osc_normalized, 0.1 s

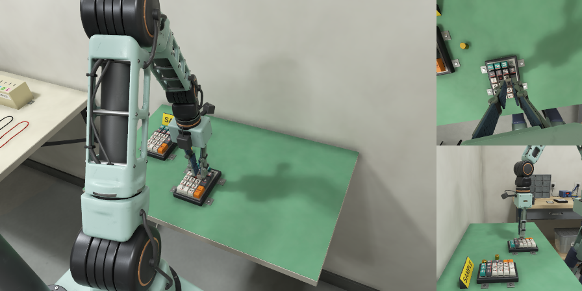R 422 172 76, 1 -1 -100, 21 -98 1, 16. Base. Camera -105 -338 847, 57 46 -69, 55 -83 -10

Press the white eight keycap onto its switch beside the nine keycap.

[0.004, 0.032, -0.014, 0.001, 0.003, -0.028, 0.83, 0.000, 0.000, 0.000]
